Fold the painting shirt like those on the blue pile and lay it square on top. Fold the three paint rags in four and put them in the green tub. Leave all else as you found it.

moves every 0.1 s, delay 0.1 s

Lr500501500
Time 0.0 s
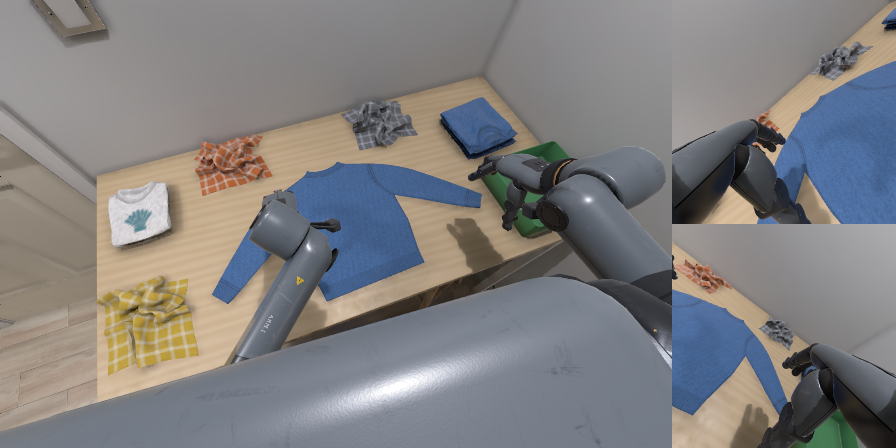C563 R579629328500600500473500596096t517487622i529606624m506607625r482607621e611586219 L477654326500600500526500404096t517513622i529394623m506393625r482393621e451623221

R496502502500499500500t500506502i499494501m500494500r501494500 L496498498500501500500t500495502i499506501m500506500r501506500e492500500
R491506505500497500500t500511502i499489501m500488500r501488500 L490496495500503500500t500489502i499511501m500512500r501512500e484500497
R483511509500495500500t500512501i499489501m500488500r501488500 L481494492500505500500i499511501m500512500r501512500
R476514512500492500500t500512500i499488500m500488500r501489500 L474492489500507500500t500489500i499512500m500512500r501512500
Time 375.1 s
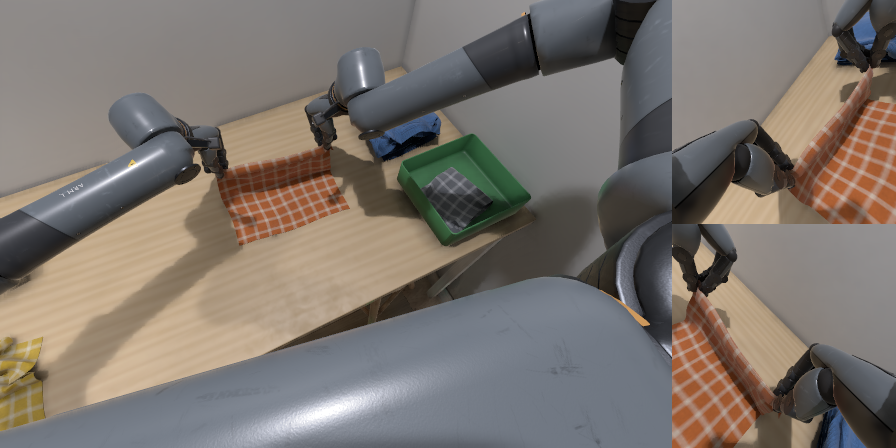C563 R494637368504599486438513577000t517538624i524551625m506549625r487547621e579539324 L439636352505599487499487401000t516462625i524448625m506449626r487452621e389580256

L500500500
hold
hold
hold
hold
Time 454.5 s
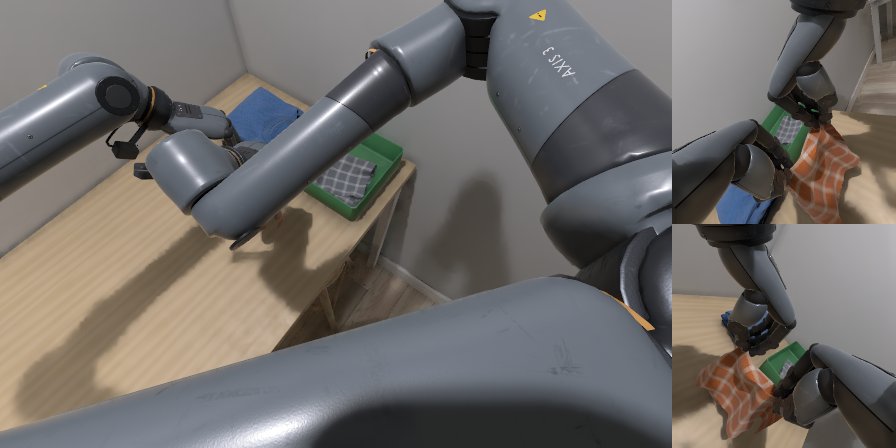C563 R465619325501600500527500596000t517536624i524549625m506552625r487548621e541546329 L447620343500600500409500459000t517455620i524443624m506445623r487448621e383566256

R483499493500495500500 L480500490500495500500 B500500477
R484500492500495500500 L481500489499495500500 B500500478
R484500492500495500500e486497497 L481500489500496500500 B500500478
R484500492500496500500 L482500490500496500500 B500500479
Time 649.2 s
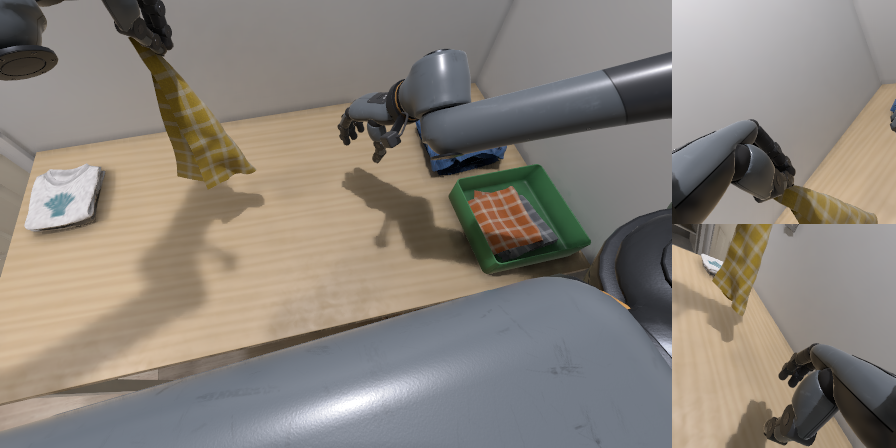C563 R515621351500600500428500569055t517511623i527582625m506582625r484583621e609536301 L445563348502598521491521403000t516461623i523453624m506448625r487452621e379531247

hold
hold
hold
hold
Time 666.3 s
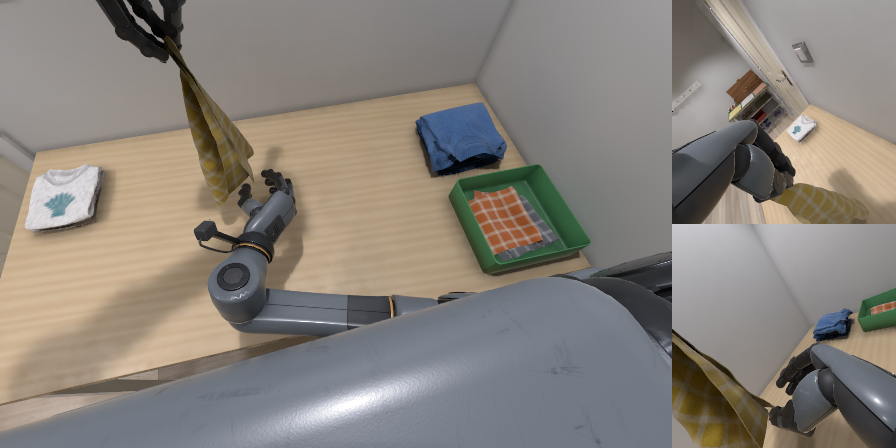C563 R466622332452534581586500551026t516525624i525568625m506568624r486568621e552621267 L447563348500600500600500504000t515460623i523453624m506448626r487452621e417502279

R496499510
R496500510
R496501510
R497500509
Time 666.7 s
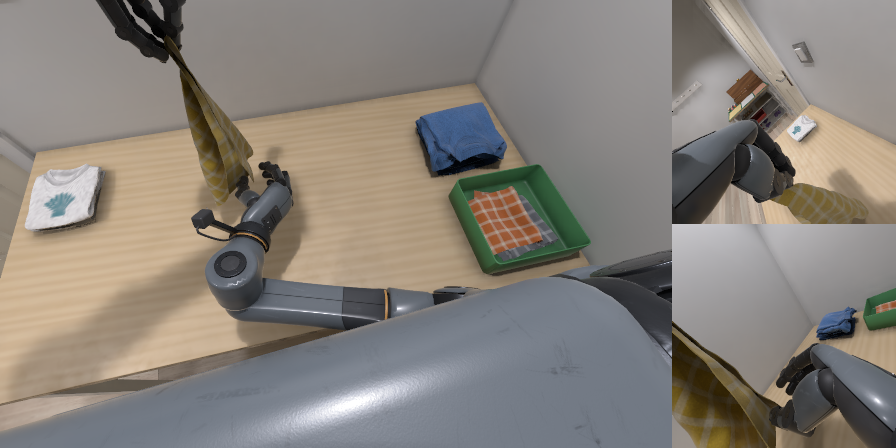C563 R464622337452534581586500551026t516525624i525568625m506568624r486568621e550621269 L447563348500600500600500504000t515460623i523453624m506448626r487452621e417502279

R497499508
R498500506
R499500503
hold
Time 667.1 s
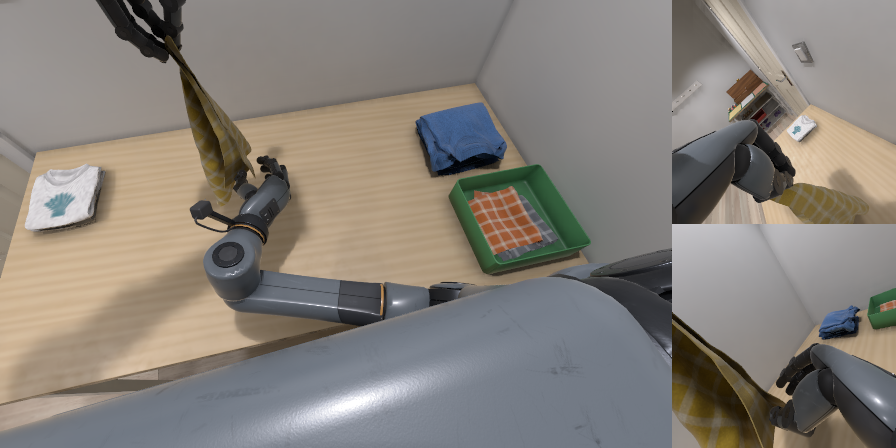C563 R463622340452534581586500551026t516526624i525568625m506568624r486568621e548620271 L447563348500600500600500504000t515460623i523453624m506448626r487452621e417502279

hold
hold
hold
hold
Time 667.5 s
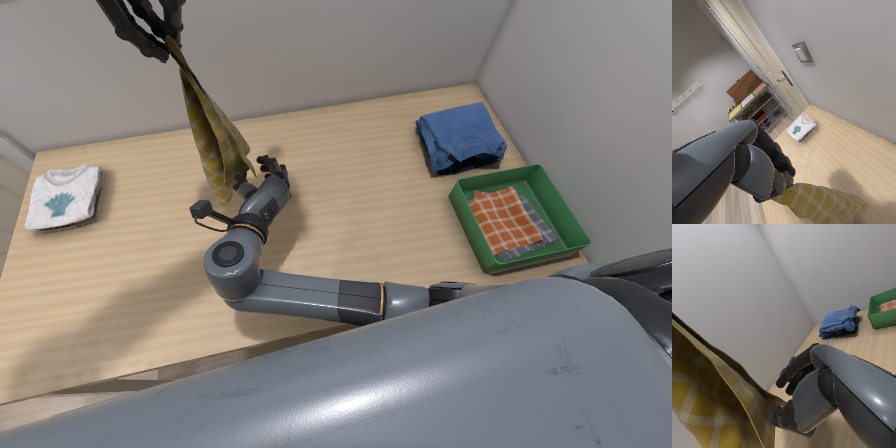C563 R463622340452534581586500551026t516525624i525568625m506568624r486568621e548620271 L447563348500600500600500504000t515460623i523453624m506448626r487452621e417502279

hold
hold
hold
hold
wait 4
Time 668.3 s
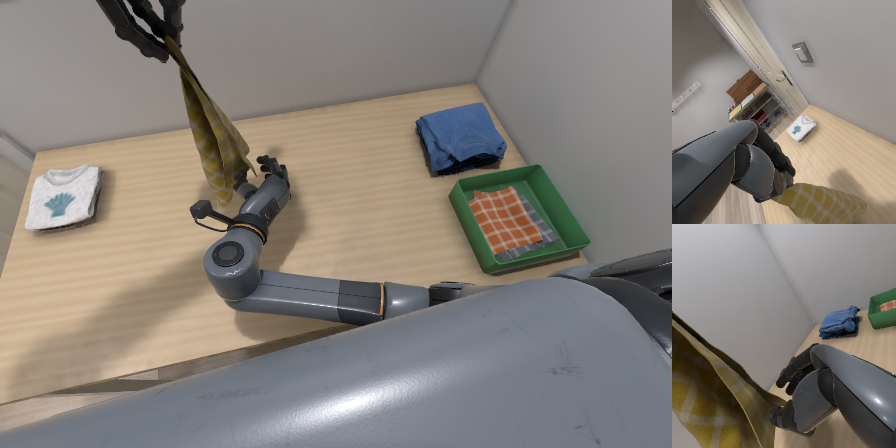C563 R463622340452534581586500551026t516525624i525568625m506568624r486568621e548620271 L447563348500600500600500504000t515460623i523453624m506448626r487452621e417502279

hold
hold
hold
hold
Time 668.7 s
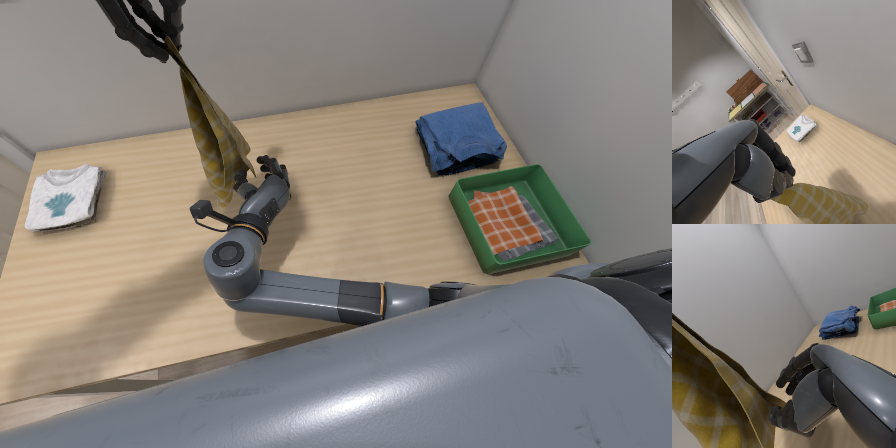C563 R463622340452534581586500551026t516525624i525568625m506568624r486568621e548620271 L447563348500600500600500504000t515460623i523453624m506448626r487452621e417502279

hold
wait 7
R500501502t500502500i500498500r500495500
R501501504t501507499i500495499m500499500r501494500
R502501506t500503500i500497500r500498500
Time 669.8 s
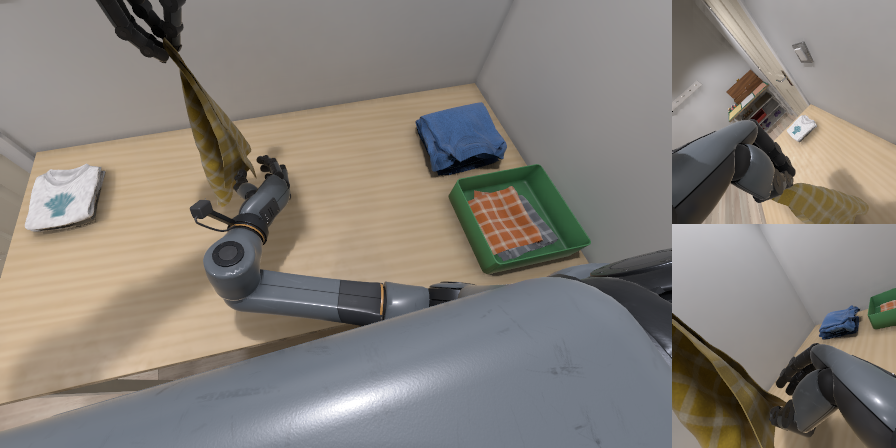C563 R463622341452534581586500551025t516526624i525567625m506568624r486566621e548620271 L447563348500600500600500504000t515460623i523453624m506448626r487452621e417502279

R502501506t501505499i500497499r500497500
R501501505t501510497i500494498m500497499r500497500
R501501505t500499500i500499500m500501500r500499500
Ri500502501m500499501r500503500
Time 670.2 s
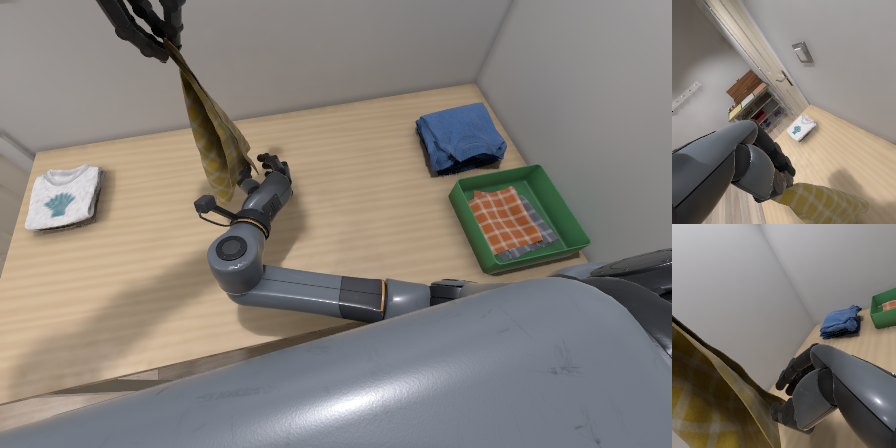C563 R464623343452534581586500551012t518535622i525561623m506566624r486562621e549620272 L447563348500600500600500504000t515460623i523453624m506448626r487452621e417502279

hold
hold
Ri500501500m500499500
hold
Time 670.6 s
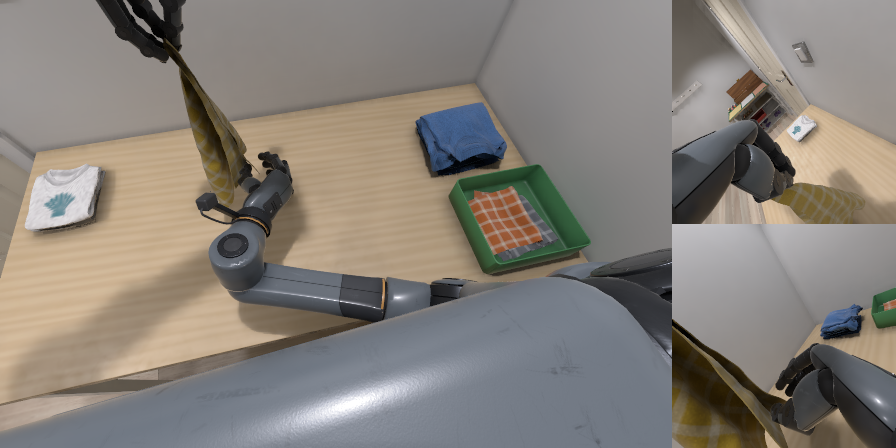C563 R464623343452534581586500551019t517529623i525564625m506566625r486565621e549620272 L447563348500600500600500504000t515460623i523453624m506448626r487452621e417502279

hold
hold
hold
hold
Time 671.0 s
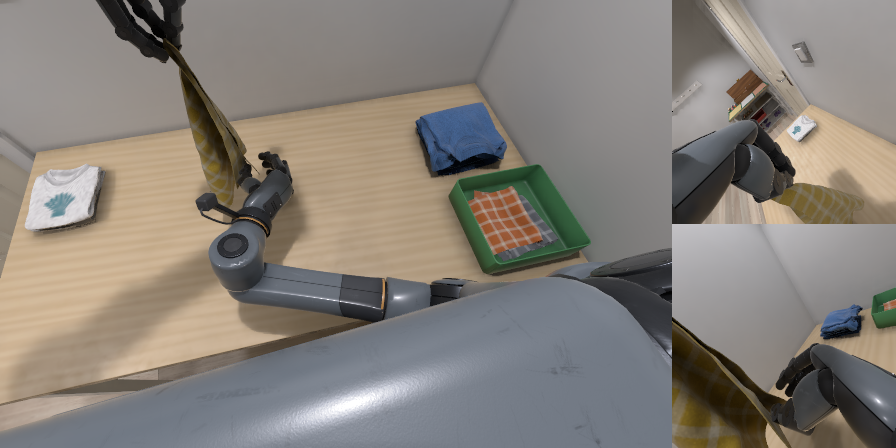C563 R464623343452534581586500551019t517529623i525565625m506565625r486565621e549620272 L447563348500600500600500504000t515460623i523453624m506448626r487452621e417502279

hold
hold
hold
hold
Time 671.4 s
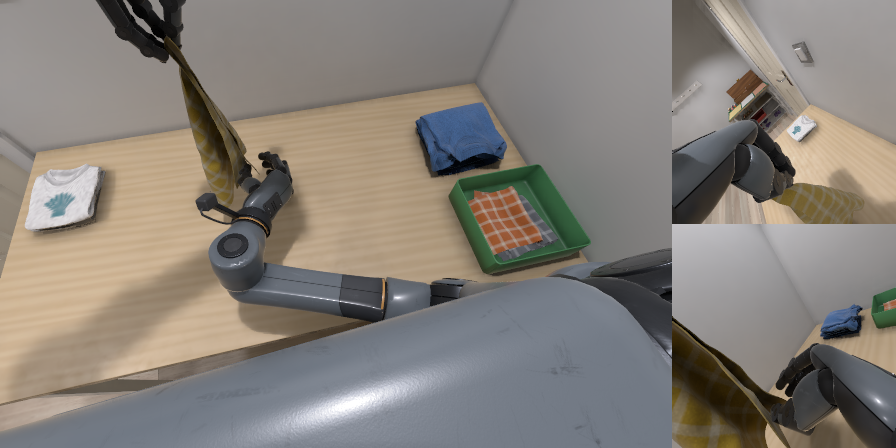C563 R464623343452534581586500551019t517529623i525565625m506565625r486565621e549620272 L447563348500600500600500504000t515460623i523453624m506448626r487452621e417502279

hold
hold
hold
hold
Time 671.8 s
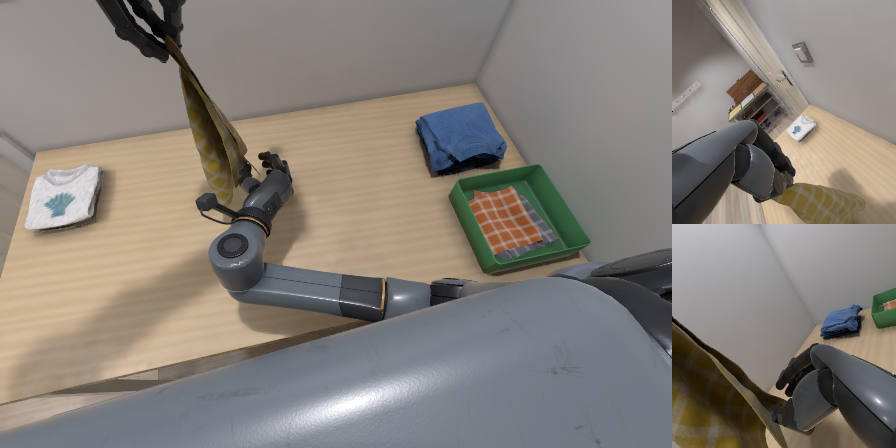C563 R464623343452534581586500551019t517529623i525565625m506565625r486565621e549620272 L447563348500600500600500504000t515460623i523453624m506448626r487452621e417502279

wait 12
R499501501t500503501i500496500m500495500r500496500
Rt500504501i500495500m500494500r500494500
R499500502t500504500i500495500m500494500
R499500502t500506500i500495500m500494500r501494500
Rt500506500i500495500m500494500r501494500
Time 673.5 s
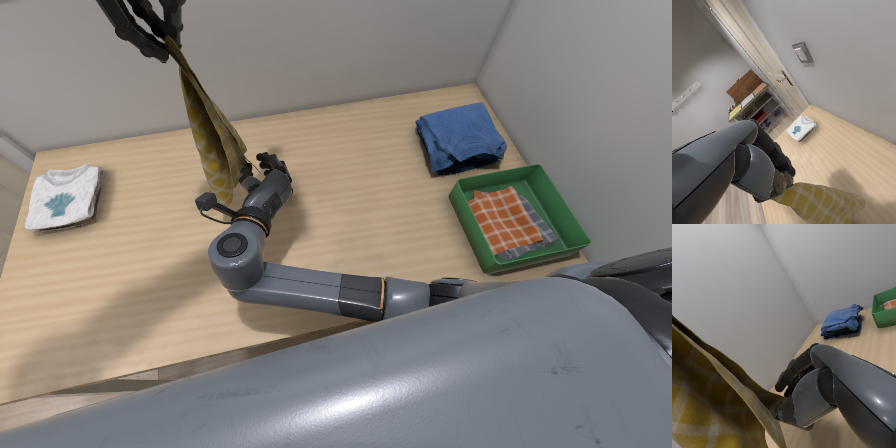C563 R464623344452534581586500551011t517532624i525560625m506560625r486560621e548620272 L447563348500600500600500504000t515460623i523453624m506448626r487452621e417502279

Rt500505500i499495500m500494500r501494500
Rt500506500i499494500m500494500r501494500
Rt500506500i499494500m500494500r501494500
Rt500506499i499494499m500494499r501494499
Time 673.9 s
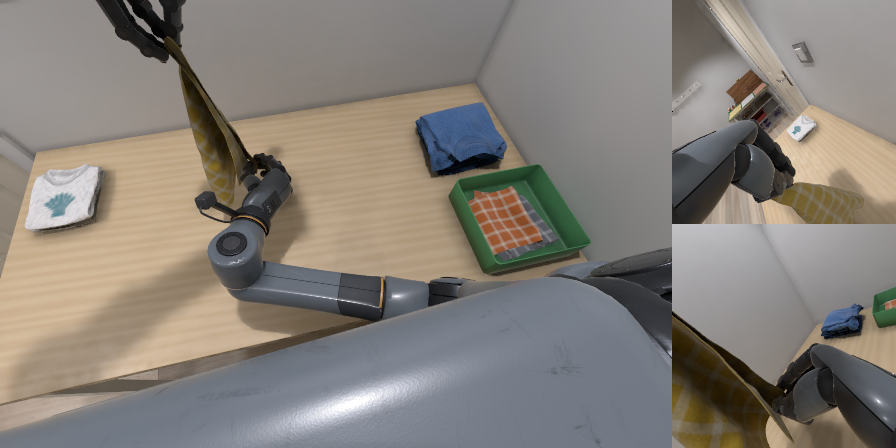C563 R464623344452534581586500551000t517538624i524555625m506553625r487554621e548620272 L447563348500600500600500504000t515460623i523453624m506448626r487452621e417502279

Rt500508499i499493498
Rt501515495i499491497m500495497
Rt503525490i499486494m500492495r500499500
Rt504533485i498481492m500489494
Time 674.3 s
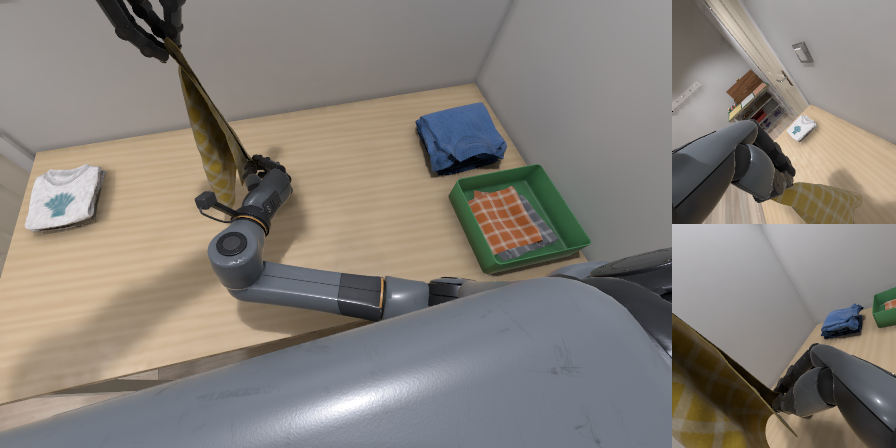C563 R464623344452534581586500551000t517540625i524552625m506550625r487548621e548620272 L447563348500600500600500504000t515460623i523453624m506448626r487452621e417502279

hold
Rt504531486
hold
R500500500
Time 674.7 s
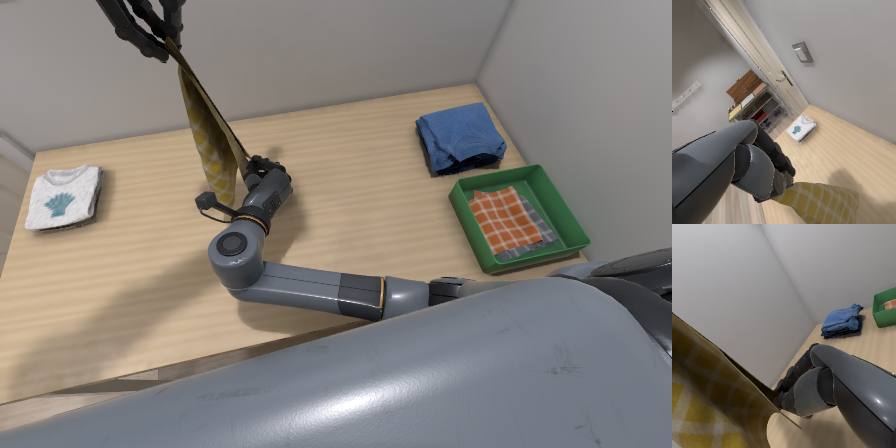C563 R464623344452534581586500551000t516542624i524551625m506550625r487547621e548620272 L447563348500600500600500504000t515460623i523453624m506448626r487452621e417502279

hold
hold
hold
hold
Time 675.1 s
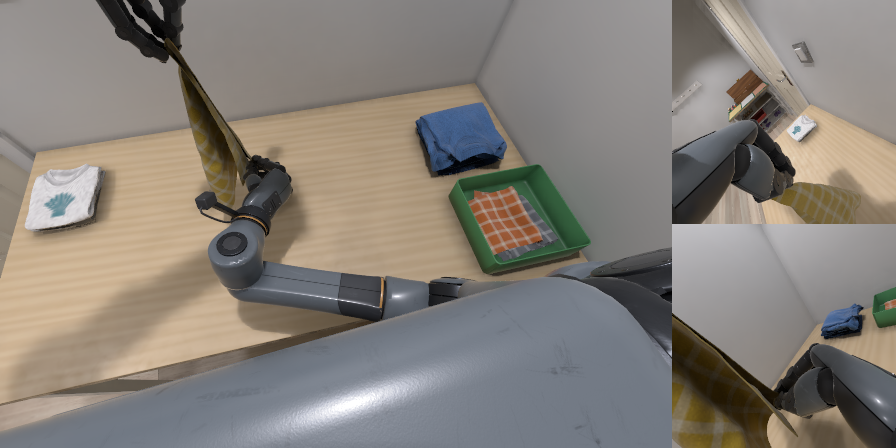C563 R464623344452534581586500551000t516542624i524551625m506550625r487547621e548620272 L447563348500600500600500504000t515460623i523453624m506448626r487452621e417502279

hold
hold
hold
hold
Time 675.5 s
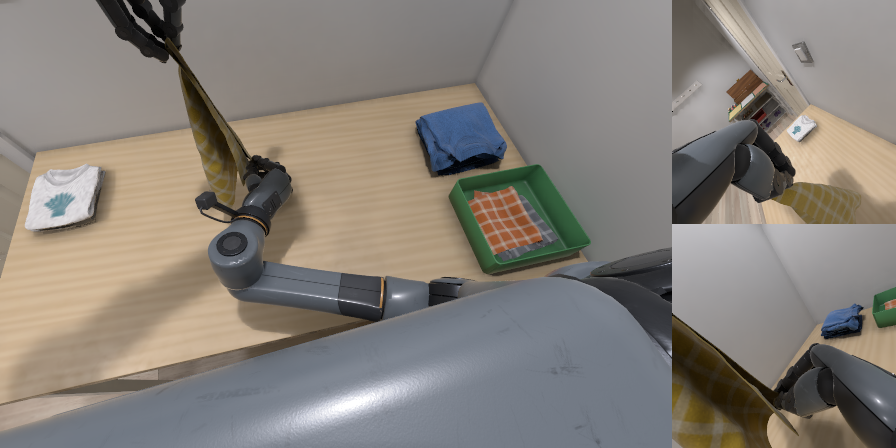C563 R464623344452534581586500551000t516542624i524551625m506550625r487547621e548620272 L447563348500600500600500504000t515460623i523453624m506448626r487452621e417502279

hold
R501499500 Le503495497
R502497500499499499500 L500500499500501500500
R503496501498498499500 L500500499500502500500e504493496
R503495501498498499500 L501501499500502500500e504492496
